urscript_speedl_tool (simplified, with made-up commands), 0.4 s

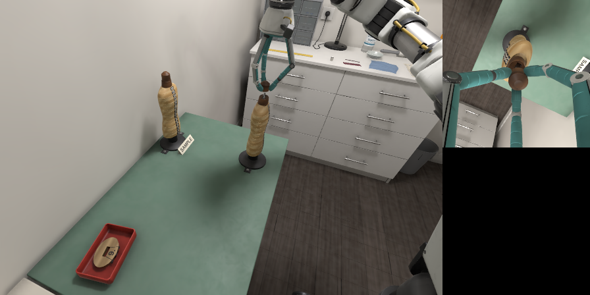R 147 303 640, 0 100 0, -92 0 38, 22, tips 0 -14 199, 16 10 199, -16 10 199. Base. Camera 604, 3 65 76, 100 -5 0

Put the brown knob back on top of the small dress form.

speedl(in_tool([0.000, -0.010, 0.015, 0.00, 0.00, 0.00]), a=5)
rq_move(245)
set_thumb([0.000, 0.000, 0.000])
set_index([0.000, 0.000, 0.000])
set_middle([0.000, 0.000, 0.000])
set_base([0.000, 0.000, 0.000])
